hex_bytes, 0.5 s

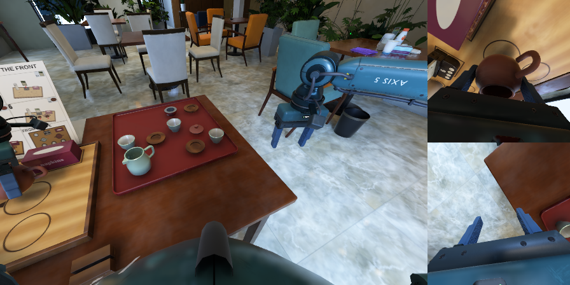R 223 322 346, 0 100 -1, -100 0 -7, 74. L -508 339 221, -22 94 -27, 80 1 -60, 88. Base. Head 0 43. Camera 1178, 0 68 73, 100 0 0

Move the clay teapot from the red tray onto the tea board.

8008008008008008005328638269D67CD7F27ED45D800800800800800
